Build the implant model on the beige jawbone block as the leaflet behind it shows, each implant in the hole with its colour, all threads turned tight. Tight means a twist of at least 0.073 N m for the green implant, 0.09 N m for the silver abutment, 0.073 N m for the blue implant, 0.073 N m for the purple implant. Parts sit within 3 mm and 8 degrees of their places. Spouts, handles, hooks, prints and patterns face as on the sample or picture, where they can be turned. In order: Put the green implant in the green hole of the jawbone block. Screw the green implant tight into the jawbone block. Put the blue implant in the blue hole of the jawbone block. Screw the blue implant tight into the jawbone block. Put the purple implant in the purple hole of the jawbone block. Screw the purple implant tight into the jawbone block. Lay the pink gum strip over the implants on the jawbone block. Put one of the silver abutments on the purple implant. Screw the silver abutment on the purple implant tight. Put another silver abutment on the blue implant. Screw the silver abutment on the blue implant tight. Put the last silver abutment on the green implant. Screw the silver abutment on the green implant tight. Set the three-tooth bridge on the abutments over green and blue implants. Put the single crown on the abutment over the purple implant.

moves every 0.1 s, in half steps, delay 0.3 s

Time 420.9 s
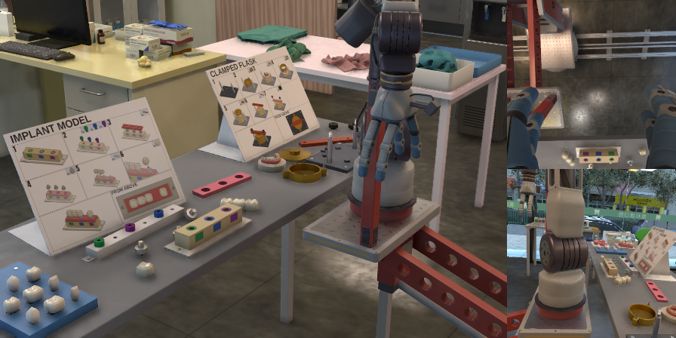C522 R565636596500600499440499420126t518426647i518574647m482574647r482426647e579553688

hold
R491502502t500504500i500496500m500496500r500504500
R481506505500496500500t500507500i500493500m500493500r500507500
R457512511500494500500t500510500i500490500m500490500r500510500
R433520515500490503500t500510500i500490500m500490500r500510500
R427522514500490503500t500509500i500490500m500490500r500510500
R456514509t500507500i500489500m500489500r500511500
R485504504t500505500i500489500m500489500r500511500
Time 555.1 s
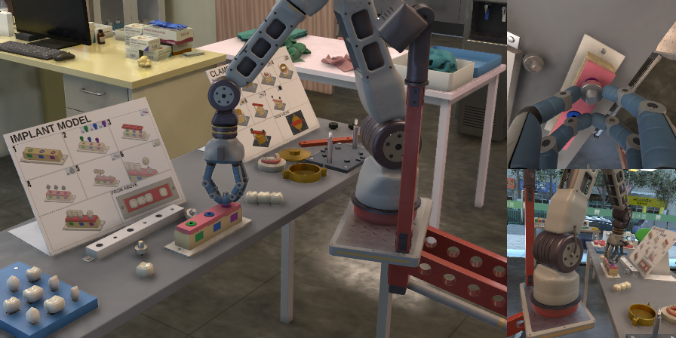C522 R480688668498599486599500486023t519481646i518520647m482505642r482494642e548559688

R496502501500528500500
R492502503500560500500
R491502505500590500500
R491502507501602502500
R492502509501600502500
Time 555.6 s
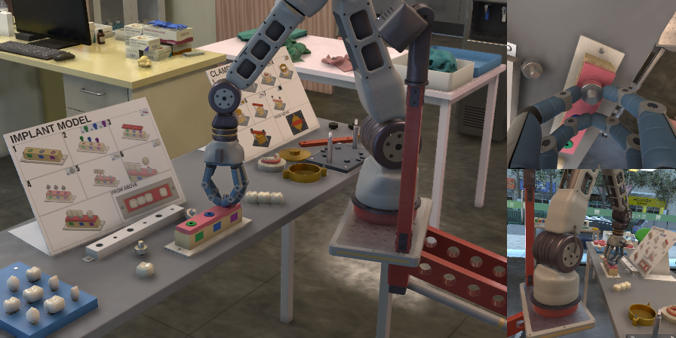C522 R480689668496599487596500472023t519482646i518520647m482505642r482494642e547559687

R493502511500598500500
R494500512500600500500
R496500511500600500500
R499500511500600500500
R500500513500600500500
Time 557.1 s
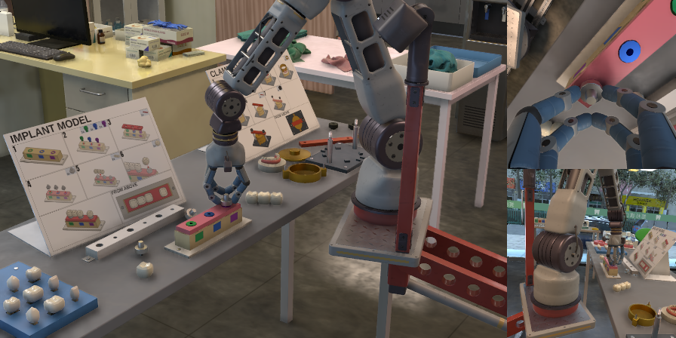C522 R481689676499599513400499497023t519481646i518520646m482505642r482494642e546560684

R510500490500620500500
R507500489500620500500
R504500486500620500500
R502500486500620500500
R499500486500620500500
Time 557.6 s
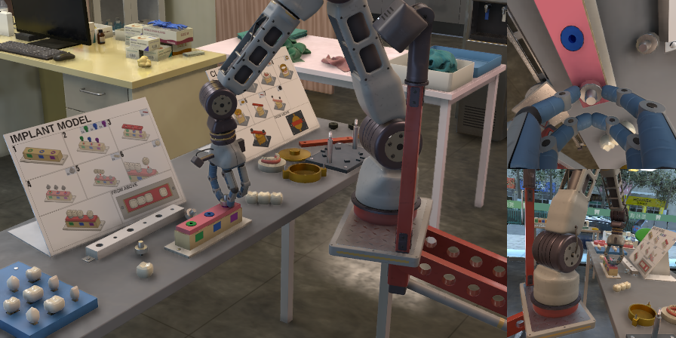C522 R485690674511599507449500586023t519481646i518519646m482505642r482494642e543561684

R496500485500620500500
R493500488500620500500
R490500490500620500500
R488500492500612500500
R489500493500598500500
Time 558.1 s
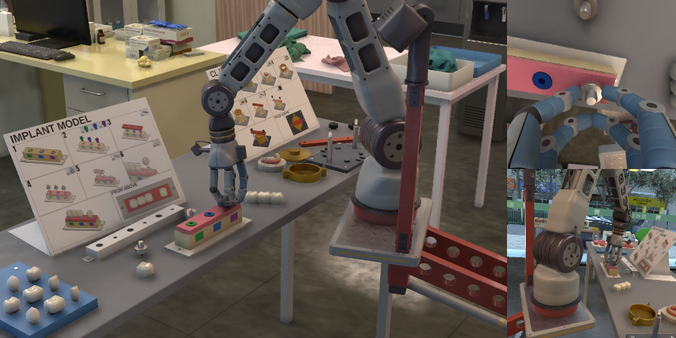C522 R485690670511599493551500586023t519481646i518519646m482505642r482494642e543561686

R491500495500574500500t500512496i500482493m500491496r500509496
R493498498500544500500t500501500i500498500m500499500r500501500
R497498500500522500500t500499500i500501500m500501500r500499500
hold
Rt500499499m500500499r500500499
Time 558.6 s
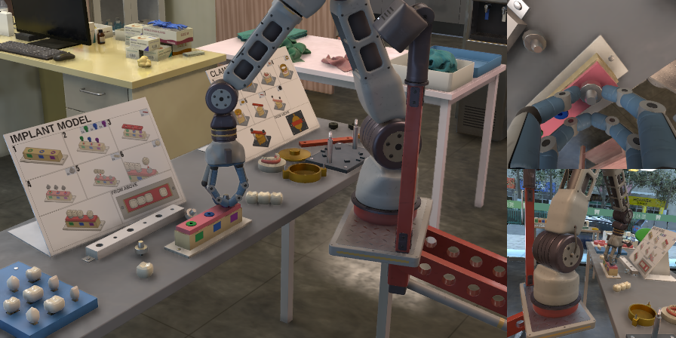C522 R482690668503599487598500519024t518481646i518520647m482505642r482494642e545560687

Ri500500499m500501500r500499500
Rt500496500i500503500m500504500r500496500
Rt500494500i500506499m500513502r500488502
Rt500495500i500505500m500515503r500486503
Rt500498500i500502500m500513503r500487503
R503496500500478500500t500501500i500499500m500508502r500492502
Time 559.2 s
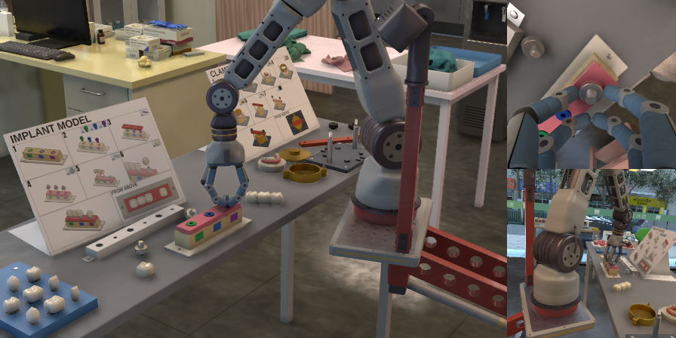C522 R482689668502599486599500513031t518477646i518523647m482509642r482491642e546559687

R508488504500430500500
R512486506498392501500m500503501r500497501
R513492510499378498500
R510498513499376498500
R508500514500376500500
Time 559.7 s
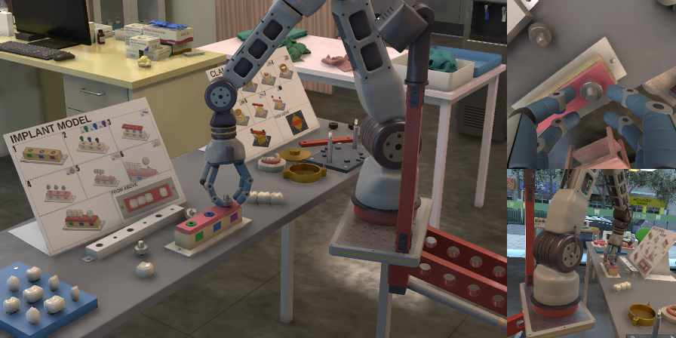C522 R483688669506599488590500544036t518474646i518526646m482524646r482476646e546559687

R504500515500376500500
R500500516500376500500
R497500515499376498500
R494498515497376500500
R490500513498376501500
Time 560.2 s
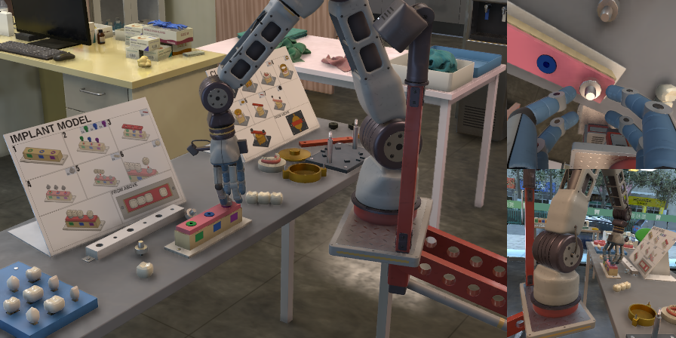C522 R485687672514599500500500600036t518474646i518526646m482525646r482475646e544560686

R489500512500376500500
R486500508500376500500
R485502504500376500500
R484500500500376500500
R485500497500376500500
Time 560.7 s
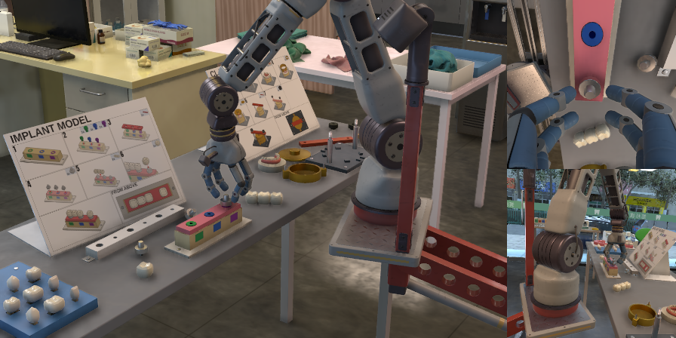C522 R483687676506599512410500544036t518474646i518526646m482525646r482475646e545560685

R485500494498378501500
R488500492497384500500
R490500490500388500500
R494500489500392500500
R494500487500394500500
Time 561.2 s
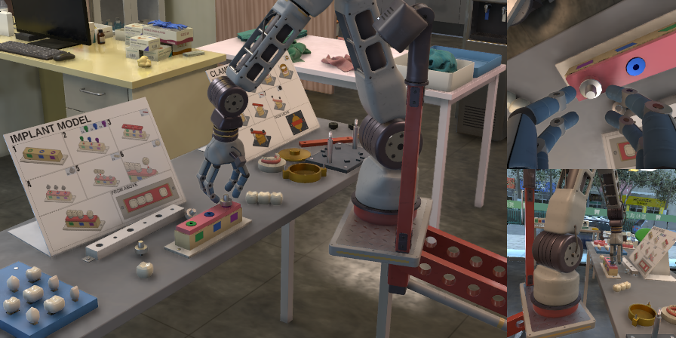C522 R478687676491599511421499439036t518474646i518526646m482525646r482475646e549559685

R497500487500396500500
R500500487500398500500
R503500488498400501500
R506500488499402498500
R507500489500400500500
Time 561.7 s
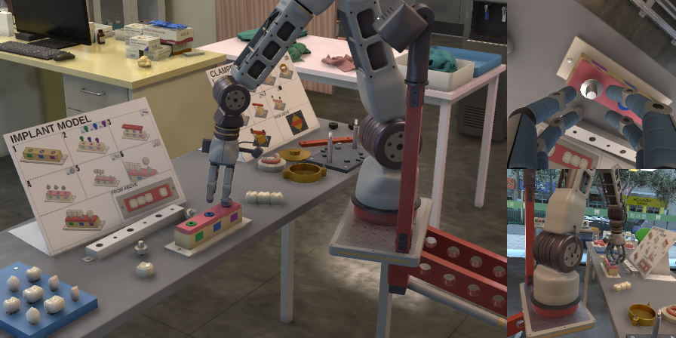C522 R477687672486599500504500400036t518474646i518526646m482525646r482475646e551558686

R507502489500396500500
R511506491500394500500
R511510494499404498500t500503500i500497500m500497500r500503500
R509510495499424498500t500506500i500493500m500493500r500506500
R506510498500454500500t500509500i500490500m500495500r500510500
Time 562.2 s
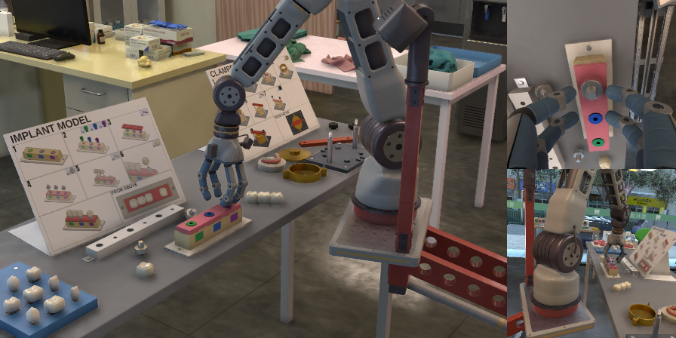C522 R479688669492599489581500442036t518474646i518526646m482525646r482475646e550558687

R503504498498484501500t500504500i500495500m500495500r500504500
R498502501498514501500t500499500i500501500m500495500r500504500
R494502502500544500500t500505498i500493497m500494498r500504498
R491502505502570499500t500513495i500481493m500484494r500516494
R489502506500590500500t500520492i500471488m500476488r500525488
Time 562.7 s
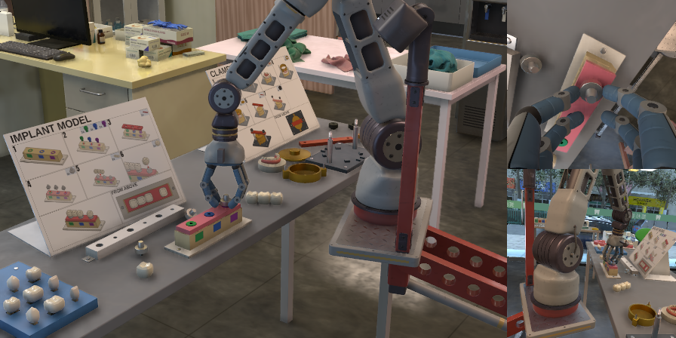C522 R480689668498599486599500483026t518479647i518521647m482519647r482482646e547559687

R489500509501600502500t500521492i500470487m500478489r500523489
R490500510501600502500t500521491i500469486
R493502511500600500500r500514493
R494500512500600500500
R497500512502600499500
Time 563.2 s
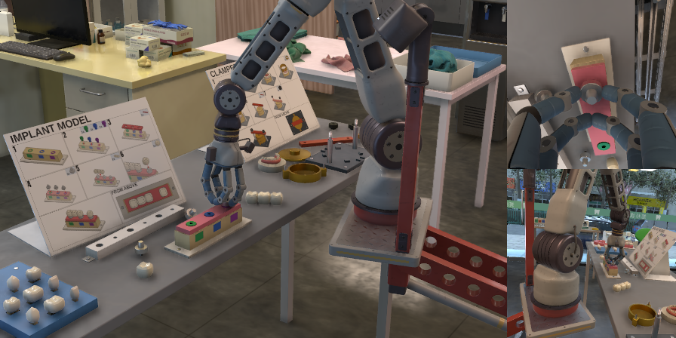C522 R478690670489599491563500423023t518481646i518520646m482506641r482495641e548559687

R498500514502600499500
R501500514500602500500
R503500513501604502500
R506500511501608502500
R509500511500610500500
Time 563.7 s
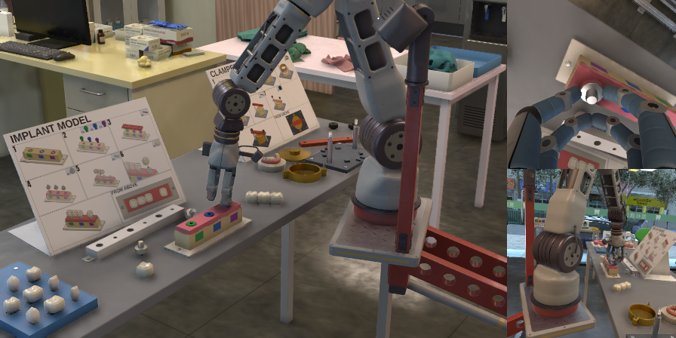C522 R477690673487599503479500402023t518481646i518520646m482506641r482495641e549559686

R510500510500616500500
R512500508502622499500
R514500504502624499500
R513500500500624500500
R515500496500626500500
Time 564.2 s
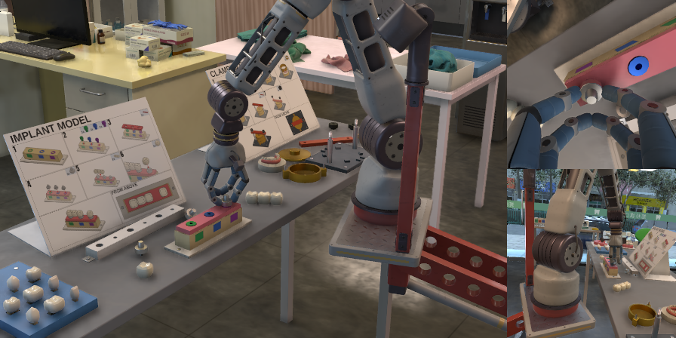C522 R480690676495599512407500464023t519481646i518520646m482506641r482495641e547559684

R513500494500626500500
R511500491502626499500
R508500488502626499500i500471487
R506502485500626500500
R503502485500626500500
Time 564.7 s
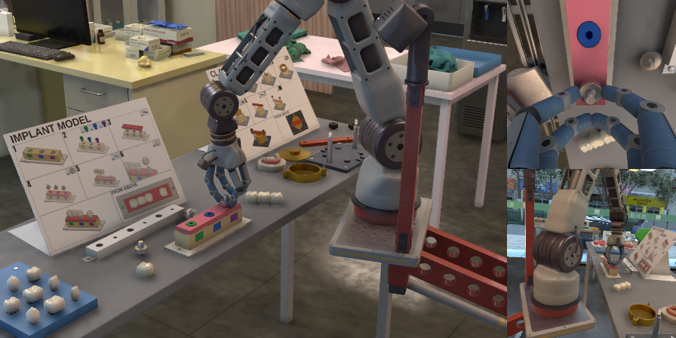C522 R484690675509599510427500568023t518480646i518519646m482506641r482495641e544561684

R500500484500626500500
R496500485500626500500
R493502485500626500500
R490502487500626500500
R487500490500616500500
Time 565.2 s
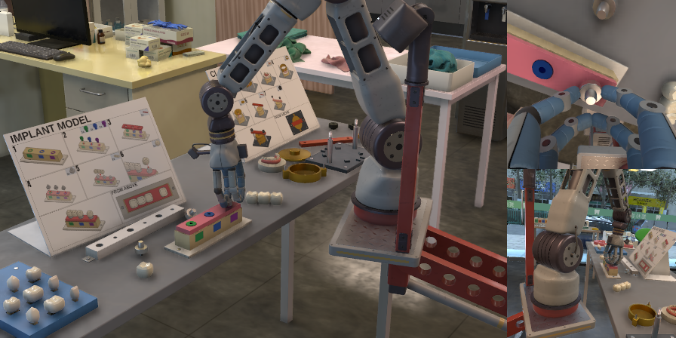C522 R485690671513599496529500596023t518480646i518519646m482506641r482495641e543561686

R488500494500600500500
R489500496500574500500t500511496i500484495m500492497r500507497
R493500498500542500500t500499500i500499500m500499500r500501500
R497500500498520501500i500500499m500501500r500499500
Rt500499500i500500499
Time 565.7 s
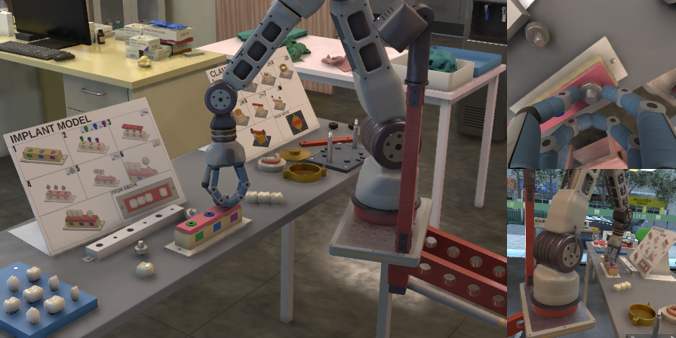C522 R482690668504599487596500527023t518481646i518519646m482506641r482495641e545560687

Rt500499499m500501499r500499499
Rt500499500i500501500
Rt500495500i500504500m500505500r500495500
Rt500495500i500505500m500512503r500487503
Rt500496500m500514504r500485504
Rt500499500i500501500m500512504r500487504
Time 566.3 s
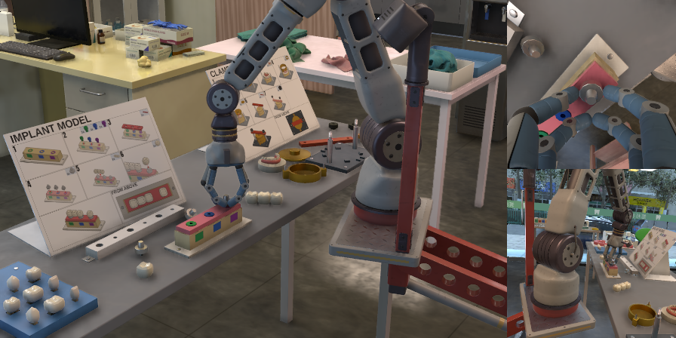C522 R482690668501599486599501513029t518478646i518522646m482508642r482493642e546560687

R500496500t500501500m500508502
R500494500r500496501
R503490500500476500500
R510488503500428500500m500501501r500498501
R512488506500390500500
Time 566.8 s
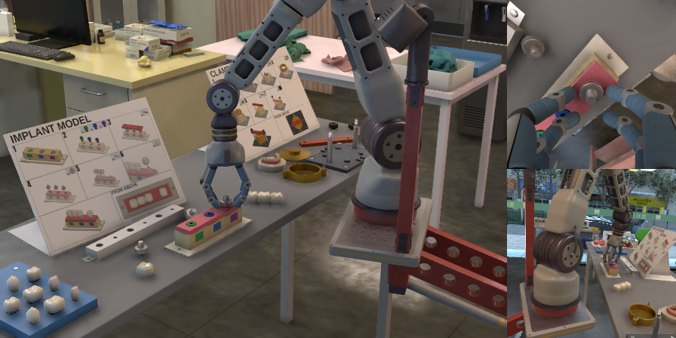C522 R482689668501599486599501514036t518474646i518526646m482523646r482477646e546559687

R513494510499378498500
R510498513500376497500
R508500514500376500500
R504500515500376500500
R501500517500376500500
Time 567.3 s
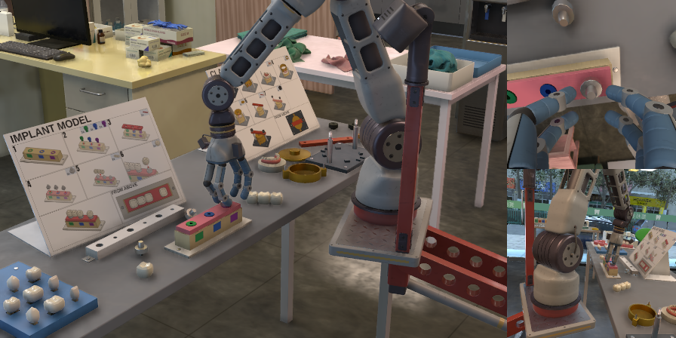C522 R484687670511599491561500579036t518474646i518526646m482525647r482474647e545560687

R497500515500376500500
R494500515499376498500
R490500513499376498500
R487500510499376498500
R486500508498376501500
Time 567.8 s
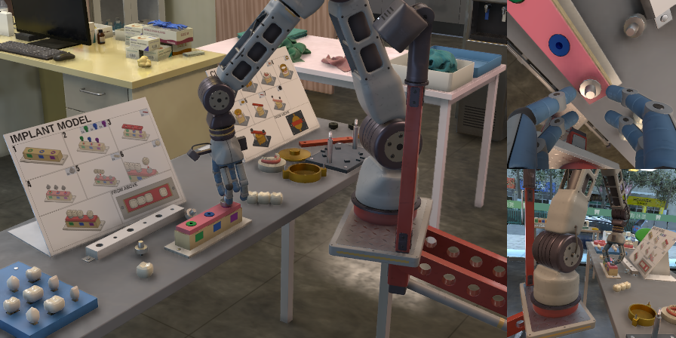C522 R485687674512599506455500589036t518474646i518526646m482525647r482474647e544560685

R484502505498376501500
R484500500500376500500
R483500495499376498500
R485500494499378498500
R488500492500382500500
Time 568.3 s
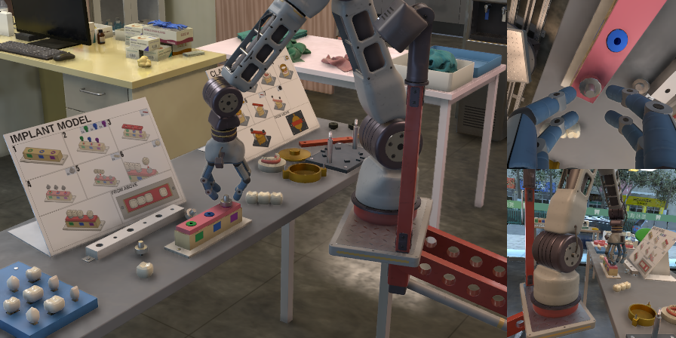C522 R481687677500599514400500499036t518474646i518526646m482525647r482474647e547559684

R491500489498388501500
R493500488499392498500
R496500488499396498500
R497500487498398501500
R500500487498400501500
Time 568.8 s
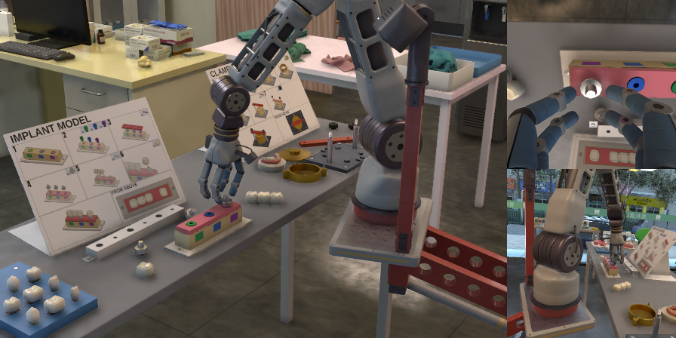C522 R477687674488599506452500412036t518474646i518526646m482525647r482474647e550558685

R502500486500400500500
R504500486500400500500
R507500489499398498500
R510502490499396498500
R511506491499394498500t500499501m500499500r500501500
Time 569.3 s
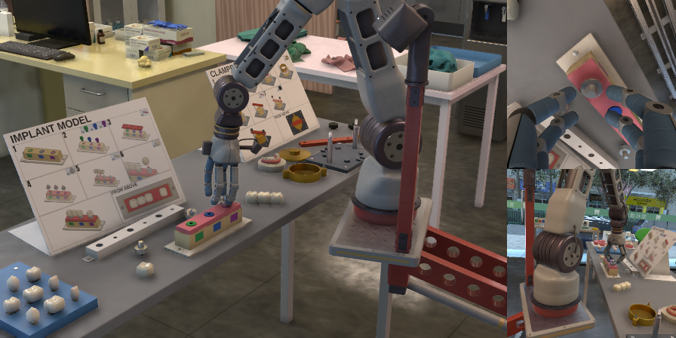C522 R477687671487599495540500408036t518474646i518526646m482525647r482474647e551558687

R511510494498406501500t500503501i500497501m500496500r500505500
R509512498498426501500t500506501i500493501m500494500r500506500
R507508499500456500500t500506500i500490500r500506500
R502504499500486500500t500506500i500494500m500494500r500506500
R497500500500518500500t500503499i500497499m500498499r500503499
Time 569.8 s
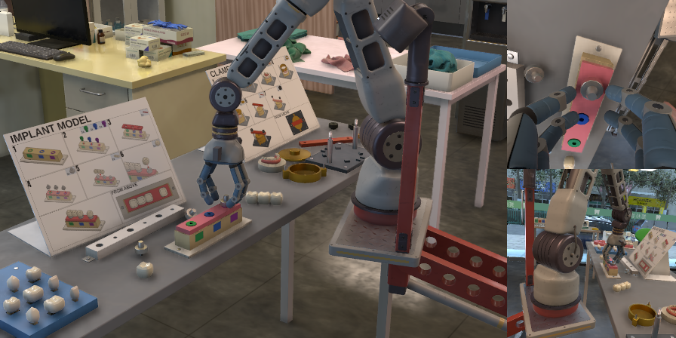C522 R480689668496599487596500472034t518475647i518525647m482523647r482477647e548559687

R494502502500548500500t500511496i500486494m500487495r500513495
R491502505500572500500t500517493i500474489m500478490r500522490
R489500506500592500500t500521490i500469485m500474487r500525487
R489500509503602500500m500483491r500517491
R490500510503602500500t501522490i500468485m500485492r500515492
